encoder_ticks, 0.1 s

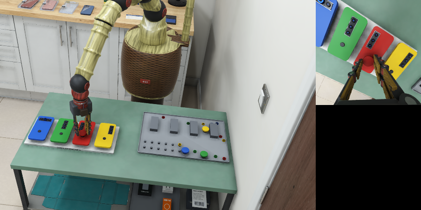R joints 18 46 25 66 0 42 -56, 695 -221 75, 0 0 -100, -61 79 0, 36. Torso joints 300. Base. Camera 1853 208 1220, -78 -6 -62, -14 99 9
2258,2576,2334,2803,2047,2523,1411,36,300,0,0,2048

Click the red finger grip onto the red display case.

2258,2583,2337,2801,2047,2515,1411,27,300,0,0,2048
